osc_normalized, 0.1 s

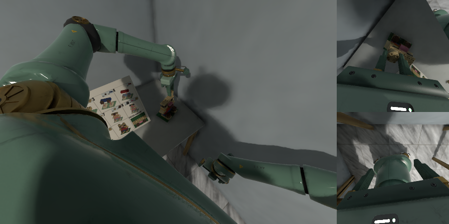R 321 -69 708, 0 0 -100, 0 -100 0, 110. L 481 339 932, 3 -9 -100, -95 -31 0, 30. Base. Head 40 54. Camera 113 47 1390, 44 37 -81, 64 -77 0

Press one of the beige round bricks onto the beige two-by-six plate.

[0.000, 0.000, 0.000, 0.000, 0.000, 0.000, -1.00, -0.005, 0.002, -0.019, 0.000, 0.000, 0.007, 0.99, 0.000, 0.000, 0.000, 0.000, 0.000]
